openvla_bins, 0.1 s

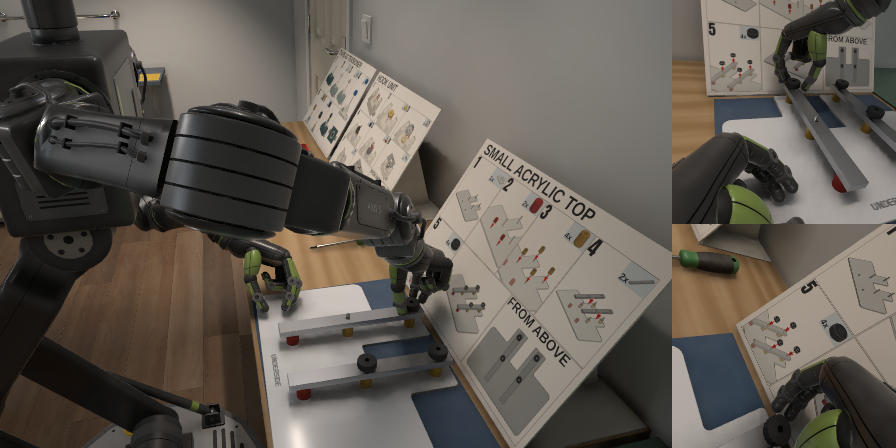R 120 123 800, 1 88 47, 64 -37 67, 31, tips 15 23 124, 24 70 125, 6 70 125, -10 40 66, -21 39 60. L -104 136 844, 16 95 -28, -98 11 -19, 20, tips 15 -29 124, 24 -64 125, 6 -64 126, -10 -40 67, -21 -39 60. Base. Camera 544, 0 -88 -47

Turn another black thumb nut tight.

128 128 128 128 114 121 83 128 128 128 128 128 128 128 128 128 128 128 128 128 128 128 128 128 128 128 128 128 58 128 128 128 128 128 128 128 128 128 128 128 128 128 128 128 128 128 128
